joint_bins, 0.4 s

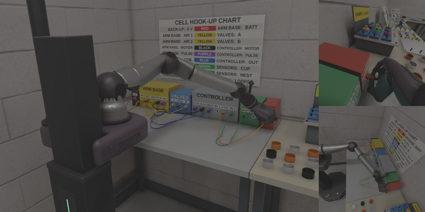R joints 2 83 -57 57 53 21 59, 721 -383 45, 50 -1 -87, -2 -100 0, 2, tips 16 34 106, 18 57 108, 7 45 62, -10 43 55, -22 42 50. Torso joints 698. Base. Camera -544 -618 509, 79 54 -29, 56 -83 -4

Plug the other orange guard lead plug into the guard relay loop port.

127 111 140 144 128 121 106 80 127 108 131 125 151 128 128 127 133 129 125 131 128 126 132 128 128 128 128
